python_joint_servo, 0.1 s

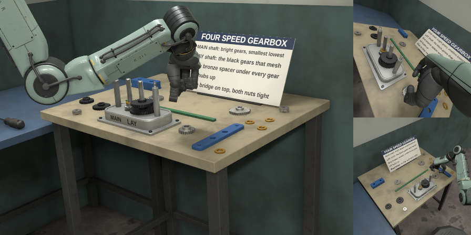R joints 37 13 101 38 -103 -54, 521 -169 98, -7 11 -99, 85 53 0, 16, tips 23 31 129, 23 82 131, 8 52 89, -13 49 80. Torso joints 690. Base. Camera -426 -1104 494, 67 67 -32, 69 -72 -6
arm.servo_j([0.651, 0.228, 1.766, 0.664, -1.792, -0.942])
arm.gripper.move(0.016)
arm.move_thumb(0.023, 0.031, 0.129)
arm.move_index(0.023, 0.082, 0.131)
arm.move_middle(0.008, 0.052, 0.089)
arm.move_ring(-0.013, 0.049, 0.080)
torso.move(0.690)
base.move(0.000, 0.000, 0.000)

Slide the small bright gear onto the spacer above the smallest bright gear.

arm.servo_j([0.682, 0.244, 1.649, 0.647, -1.719, -1.030])
arm.gripper.move(0.017)
arm.move_middle(0.008, 0.053, 0.089)
